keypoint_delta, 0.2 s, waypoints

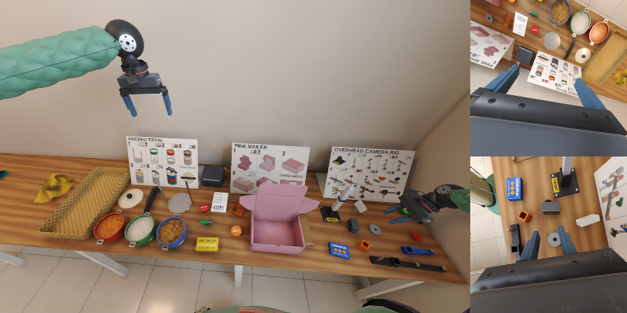R 680 717 362, -53 85 4, 7 0 100, 36. L -290 298 537, 0 100 0, -100 0 -7, 110. Base. Camera 864, 0 69 72, 100 0 0

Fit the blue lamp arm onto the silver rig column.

R528511469544521496544522496 L500500500500501500500501500
